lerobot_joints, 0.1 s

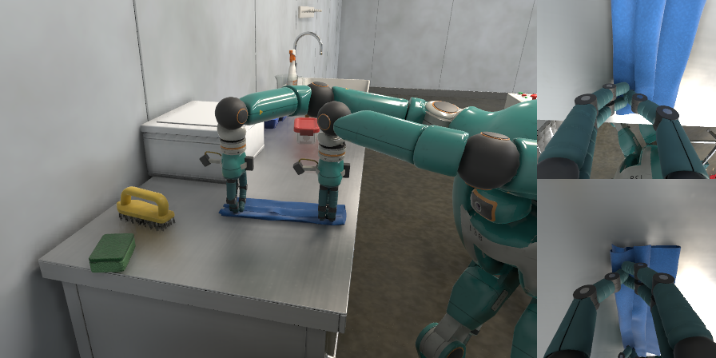R joints 114 72 -80 66 -82 94 -29, 612 -380 24, -4 -4 -100, -65 -76 5, 0, tips 0 -6 146, 12 2 148, -12 2 147. L joints 131 1 -73 51 -81 91 -53, 445 -234 24, -4 -6 -100, -65 -75 7, 0, tips 0 4 145, 12 -4 147, -12 -6 146. Torso joints 372. Camera 982 408 462, -47 -79 -39, -86 51 0
{"right_j1.pos": 113.8, "right_j2.pos": 72.2, "right_j3.pos": -79.8, "right_j4.pos": 66.4, "right_j5.pos": -81.7, "right_j6.pos": 94.2, "right_j7.pos": -29.4, "right_grip.pos": 0, "right_thumb_x.pos": 0.0, "right_thumb_y.pos": -6.0, "right_thumb_z.pos": 146.1, "right_index_x.pos": 11.5, "right_index_y.pos": 1.5, "right_index_z.pos": 147.5, "right_middle_x.pos": -11.5, "right_middle_y.pos": 1.6, "right_middle_z.pos": 147.4, "left_j1.pos": 130.7, "left_j2.pos": 1.4, "left_j3.pos": -73.3, "left_j4.pos": 51.2, "left_j5.pos": -81.0, "left_j6.pos": 90.7, "left_j7.pos": -52.9, "left_grip.pos": 0, "left_thumb_x.pos": 0.0, "left_thumb_y.pos": 4.4, "left_thumb_z.pos": 145.5, "left_index_x.pos": 11.5, "left_index_y.pos": -4.4, "left_index_z.pos": 147.0, "left_middle_x.pos": -11.5, "left_middle_y.pos": -6.1, "left_middle_z.pos": 146.1, "t1.pos": 371.7}

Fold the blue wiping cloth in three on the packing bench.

{"right_j1.pos": 113.4, "right_j2.pos": 72.7, "right_j3.pos": -79.8, "right_j4.pos": 67.0, "right_j5.pos": -81.7, "right_j6.pos": 93.9, "right_j7.pos": -29.4, "right_grip.pos": 7, "right_thumb_x.pos": 0.0, "right_thumb_y.pos": -19.0, "right_thumb_z.pos": 146.1, "right_index_x.pos": 11.5, "right_index_y.pos": 17.0, "right_index_z.pos": 147.5, "right_middle_x.pos": -11.5, "right_middle_y.pos": 16.6, "right_middle_z.pos": 147.4, "left_j1.pos": 131.2, "left_j2.pos": -0.2, "left_j3.pos": -73.9, "left_j4.pos": 49.5, "left_j5.pos": -81.4, "left_j6.pos": 91.1, "left_j7.pos": -53.0, "left_grip.pos": 10, "left_thumb_x.pos": 0.0, "left_thumb_y.pos": 19.4, "left_thumb_z.pos": 146.0, "left_index_x.pos": 11.5, "left_index_y.pos": -18.4, "left_index_z.pos": 147.0, "left_middle_x.pos": -11.5, "left_middle_y.pos": -20.1, "left_middle_z.pos": 147.1, "t1.pos": 371.7}
